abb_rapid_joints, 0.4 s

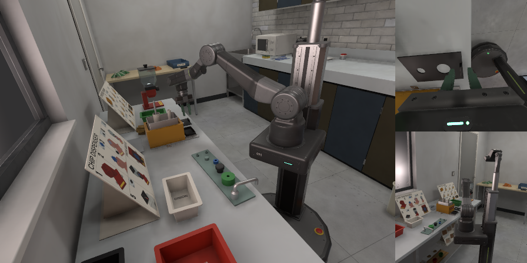R joints 90 71 37 9 88 28, 31 -657 50, 15 27 -95, -87 49 0, 30. Torso joints 481. Base. Camera 923 271 564, -65 -61 -45, -65 75 -9
MoveAbsJ [89.8,70.6,37.2,8.8,87.8,27.8], vmax, fine, tool0;
g_MoveTo 29.9;
Set_torso [480.8];
Set_base [0.0,0.0,0.0];

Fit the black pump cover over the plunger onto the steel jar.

MoveAbsJ [89.5,71.2,39.3,8.8,85.1,27.7], vmax, fine, tool0;
Set_base [0.1,0.2,0.0];
